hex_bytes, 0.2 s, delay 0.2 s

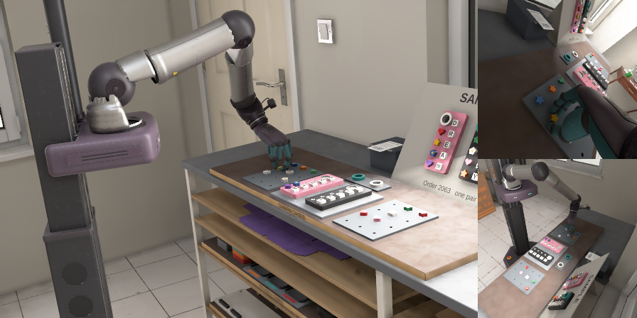R 66 600 1888, 0 100 0, 74 0 -68, 18, tips 15 30 124, 24 63 126, 6 62 125, -10 40 66, -21 40 59. Base. Camera 639, -3 29 96, 99 10 0

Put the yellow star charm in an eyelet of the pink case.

800800800800800800FFF8007F67FD7FA7EA8018007FE7FC800800800800800800800800800
